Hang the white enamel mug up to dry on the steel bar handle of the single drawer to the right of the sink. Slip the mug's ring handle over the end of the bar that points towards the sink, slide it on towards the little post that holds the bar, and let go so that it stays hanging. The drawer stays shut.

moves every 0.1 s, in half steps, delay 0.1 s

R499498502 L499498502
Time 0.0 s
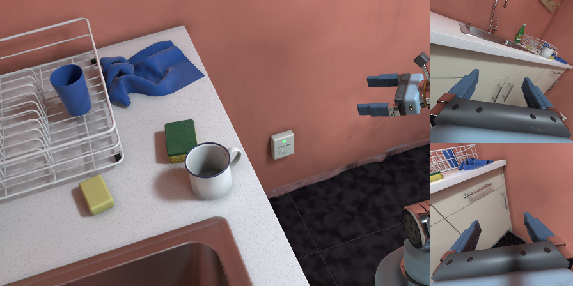C548 R563729488412529537539502592094e612716387 L571720302402508521519484597094e693728335

R499494502 L499492502
R500480500e500482500 L499480502e500482500
R500464500e500464500 L500464500e500464500
R502448501e500452500 L500448500e500452500
R501442503e499454502 L502442501e498452503
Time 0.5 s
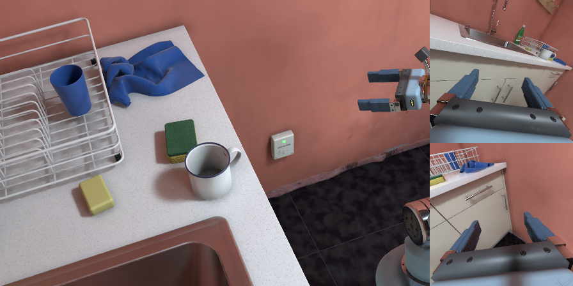C548 R563722488412529537539501592094e612710387 L571713302402508521519484597094e693722335

R499446502e499456502 L501444503e498454503
R499454502e500456500 L499452502e500456500
R500456500e500456500 L500454500e501456498
R500460500e501456498 L500458500e501458498
R500470500e501458498 L499468502e504460498
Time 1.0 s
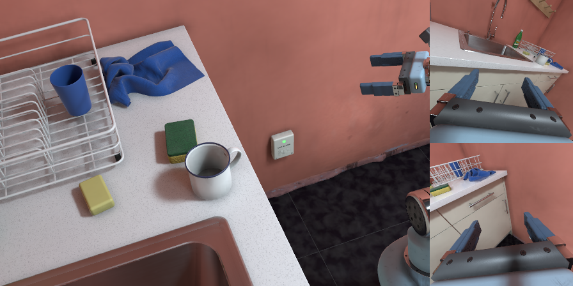C548 R563710488412529537539501592094e612699387 L571701302402508521519484597094e693710335

L499484502
R499494502
R499498502
hold
hold
R490486493501498496500
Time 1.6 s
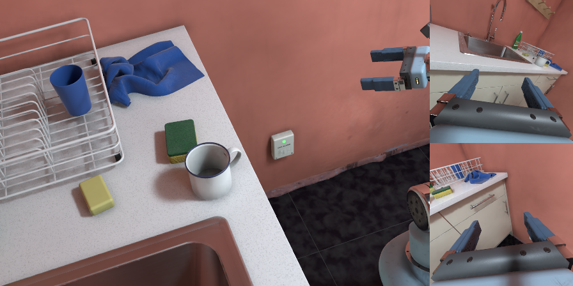C548 R563709488412529537539502592094e612695387 L571700302402508521519484597094e693708335

R480472484501494491494
R466456468502490487500
R455450456503488485494
R444448441502488482500
R437450429503486481496e471510478
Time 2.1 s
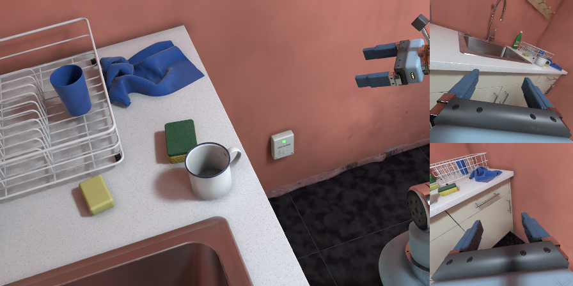C548 R555700481413537532533497594084e608697384 L571700302402508521519484597094e693708335

R433454424504486483500e471512478
R431458423503486485496
R431464420503486485500
R429468419503486485497
R429470416502486487500e475508488
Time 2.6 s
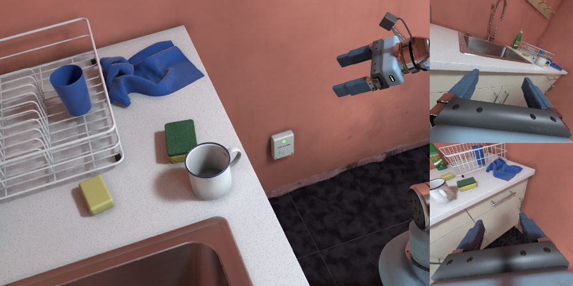C548 R538690461417550523521490597073e602700379 L571700302402508521519484597094e693707335

R427472415502486487497e471506493
R426476417502486487500e472504496
R426478419502486487496e473500501
R426480419501486488500e471498504
R426482419501484488496e469496510
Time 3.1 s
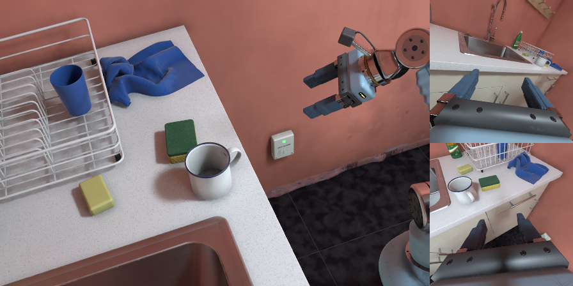C548 R519684439422560515508486599066e594700378 L571700302402508521519484597094e693707335

R424484420501484488500e464494514
R421486421499482487496e459490521
R420488422500482486500e452488528
R417490426500482486496e453482538
R417492433500480486500e449480550
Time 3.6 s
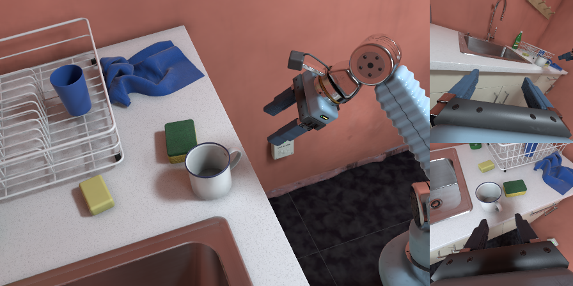C548 R499681419429570505493485599054e583698384 L571700302402508521519484597094e693707335

R421496442499478487496e449474562
R431498459499480487500e447482565
R446498473499482490500e452486561
R467498488499488494500e468490544
R485496497498492499500e488492525
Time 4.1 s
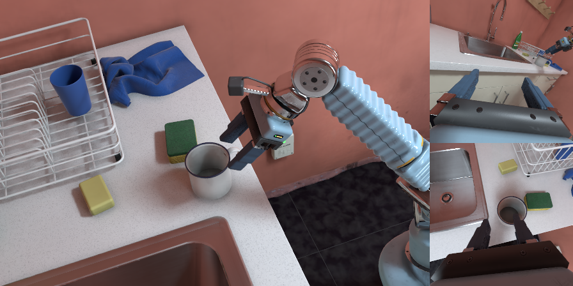C548 R482682407438578495476486596050e571694399 L571700302402508521519484597094e693708335

hold
hold
hold
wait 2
R501494503
R502494504
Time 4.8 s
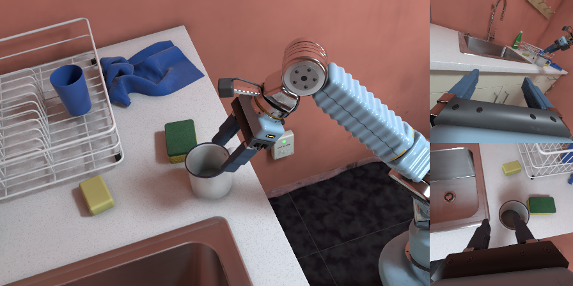C548 R480681406438578493473487596050e570694400 L571700302402508521519484597094e693707335

hold
hold
hold
R496508499
R487520498498500499494
R481536497
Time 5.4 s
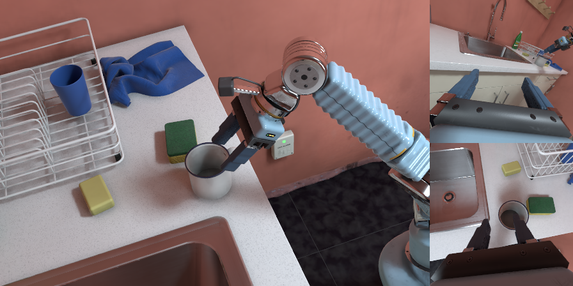C548 R480682406438578493474487596050e570694399 L571700302402508521519484597094e693707335

R475544498500500500494
R476548496
R479544498500500500497
R486532500
R492518502500500500465
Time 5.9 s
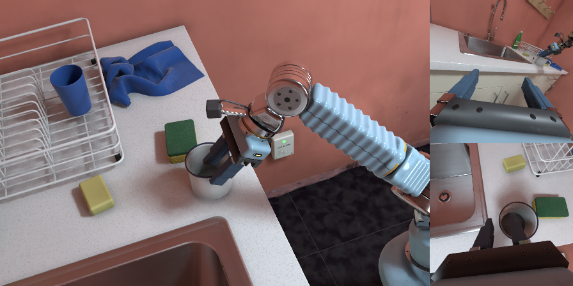C548 R474694405438578493473488596035e571697393 L571700302402508521519484597094e693707335

R496508502
R499502502
hold
hold
R508482503
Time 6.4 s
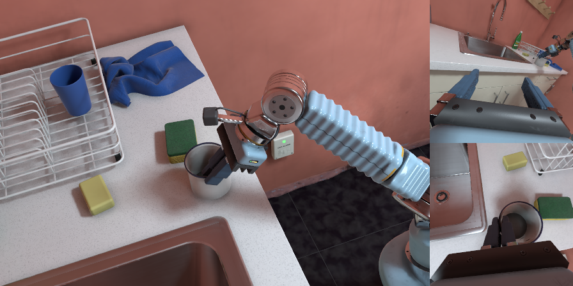C548 R473696405438578493473487596009e571697392 L571700302402508521519484597094e693707335

R516462506
R533444512
R549438516
R550450515
R540468512
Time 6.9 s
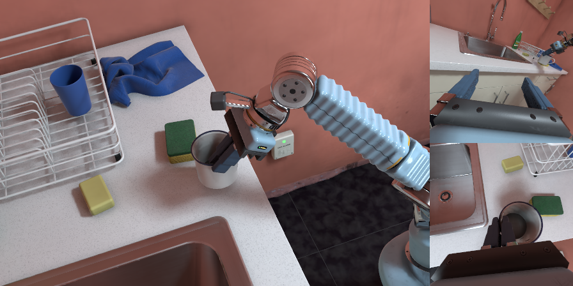C548 R480686407438578493473488596009e573693398 L571700302402508521519484597094e693707335

R520484506
R509492504
hold
hold
hold
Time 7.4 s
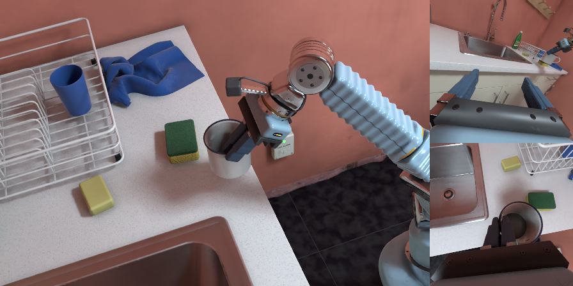C548 R484683408438578493473488596009e575693398 L571700302402508521519484597094e693707335

R507494504504496501500
R513490509507490500500
R522488514513482499500
R530488520516474498500
R538488523518468498500e528480526
R540488529519468496500e530480530
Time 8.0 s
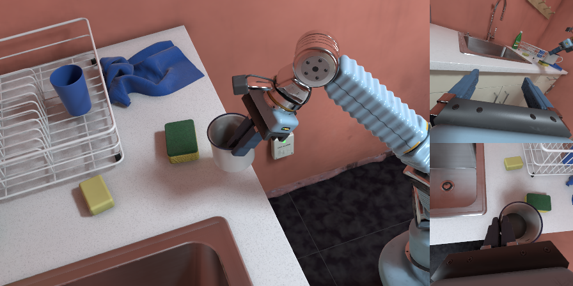C548 R488682411440580492460479589009e579690401 L571700302402508521519484597094e693707335

R543490533521466497500e529482529
R543494536521464497500
R543498536520464499500
R542500538518464498500
R543504541518464498500
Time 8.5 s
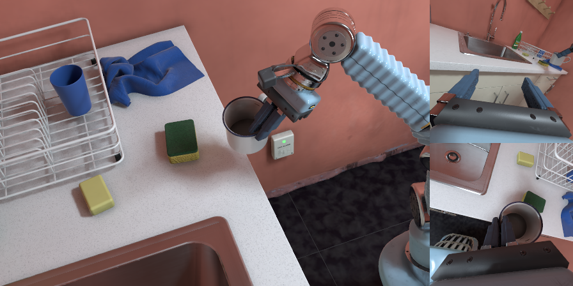C548 R499681419445582488435466568009e587686408 L571700302402508521519484597094e693707335

R540508544520464499500
R539514543520464499500
R538518544520464499500
R537520546517464499500
R534524547517464499500
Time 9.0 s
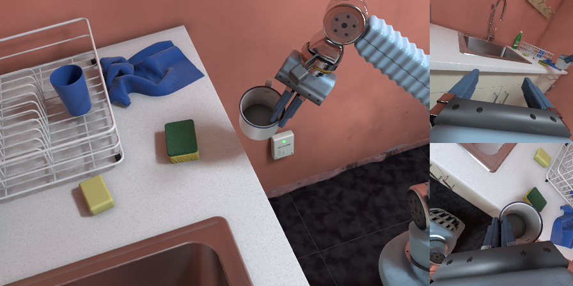C548 R508685430450585485417458537009e596683414 L571700302402508521519484597094e693707335

R531530547517462499500e526494522
R528532548517462499500e523496520
R527534547516464501500
R524538547516464501500
R519542547514462500500
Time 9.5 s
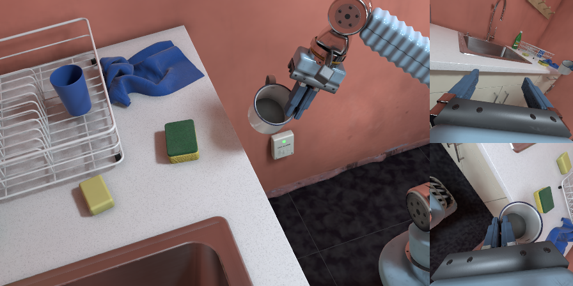C548 R516693442455587482411455502009e603682420 L571700302402508521519484597094e693707335

R517544547514462500500
R513548545515462503500
R512550544515462503500
R508550542513462502500
R504552541513462502500
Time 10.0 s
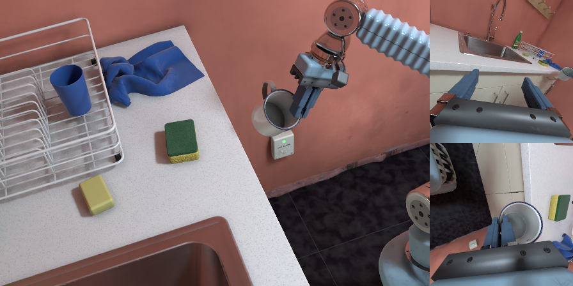C548 R519706453461590479417456467009e606682429 L571700302402508521519484597094e693707335

R500552539512462503500e496500528
R496552538512462503500e493500529
R493552536512462503500e489500534
R489554534511460505500e487500537
R487552530511460505500
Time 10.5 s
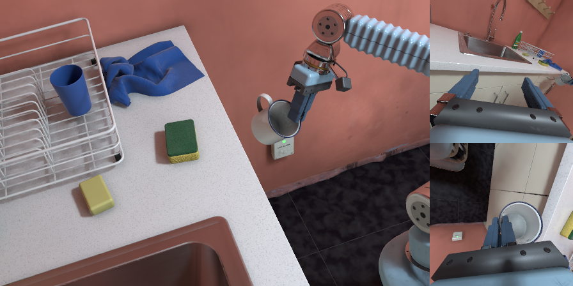C548 R518720463467591475435459436009e604682437 L571700302402508521519484597094e693707335

R484550530509460504500
R479548527509462504500
R476548525508462506500
R474546521508462506500
R472542520508460506500
